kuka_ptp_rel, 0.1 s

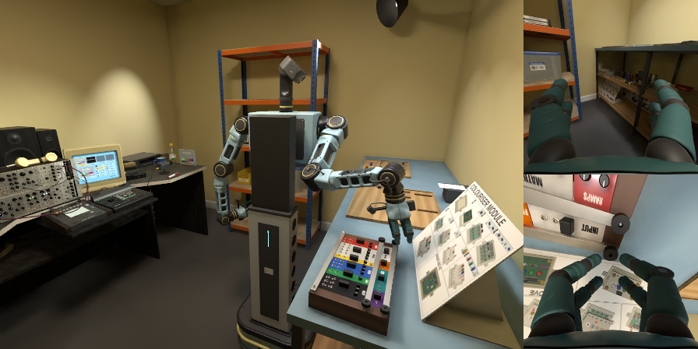R joints -49 -13 114 101 59 -94 -119, -240 -529 940, 6 -25 -97, 98 22 1, 23, tips 18 -20 131, 19 20 131, -19 19 131, -19 -19 131. L joints -9 34 -80 37 48 96 89, 204 261 733, 83 -54 10, -55 -84 4, 112, tips 19 66 131, 19 -66 131, -19 -66 131, -19 66 131. Torso joints 767. Base. Camera -1157 -463 1401, 86 43 -28, 44 -90 -2

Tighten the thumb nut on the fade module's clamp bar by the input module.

R: PTP_REL {A1 -1.73, A2 0.99, A3 -1.41, A4 -2.56, A5 2.60, A6 -1.23, A7 -11.72}
R: GRIP(23.8)
L: PTP_REL {A1 -0.05, A2 0.26, A3 0.00, A4 0.48, A5 0.01, A6 -0.14, A7 -0.16}
